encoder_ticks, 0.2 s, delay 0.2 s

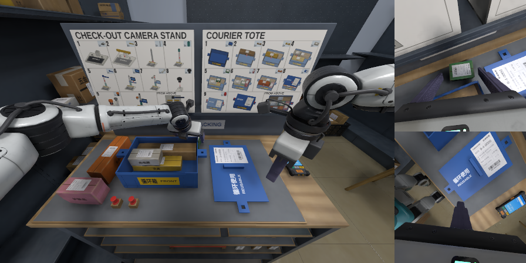R joints 133 49 -125 121 -67 77 17, 378 -218 167, 1 0 -100, 68 -73 0, 0. L joints 92 15 -105 75 69 -57 -124, 655 32 71, 51 -12 -85, -24 -97 0, 110. Torso joints 383. Base. Head 0 38. Camera 156 0 505, 79 0 -62, 0 -100 0
3561,2605,625,3421,1286,2921,2245,0,3100,2223,858,2902,2838,1405,636,110,383,0,0,2048,2049,2481

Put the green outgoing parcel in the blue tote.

3561,2605,626,3421,1286,2921,2246,0,3071,2200,855,2849,2830,1429,617,110,383,0,0,2048,2049,2481
